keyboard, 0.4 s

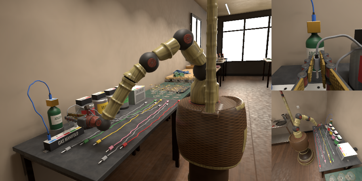R -440 368 1051, -86 0 50, 50 0 86, 16. Base. Camera 1265, -1 21 98, 100 6 0

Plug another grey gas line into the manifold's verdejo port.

> d1 f11 x16
